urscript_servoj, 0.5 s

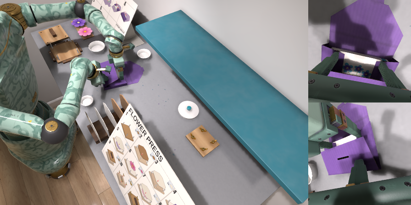R joints 95 16 -85 104 -140 80 54, 526 74 48, 31 43 -85, 29 -89 -34, 0. L joints 100 29 -87 86 -130 110 39, 586 147 31, 0 1 -100, 32 -95 -1, 100. Torso joints 189. Base. Camera 729 -615 870, 4 55 -83, 100 -1 5
servoj([1.6533, 0.2822, -1.4897, 1.8160, -2.4519, 1.3956, 0.9361]) # right
rq_move(255) # right
servoj([1.7531, 0.5105, -1.5193, 1.4939, -2.2738, 1.9186, 0.6888]) # left
rq_move(24) # left
set_torso([0.189])
set_base([0.000, 0.000, 0.0000])

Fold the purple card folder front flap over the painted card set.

servoj([1.6522, 0.2792, -1.4916, 1.8127, -2.4569, 1.3939, 0.9384]) # right
servoj([1.7649, 0.5610, -1.4946, 1.5357, -2.2626, 1.8728, 0.6219]) # left
rq_move(80) # left
set_base([0.000, 0.000, 0.0001])
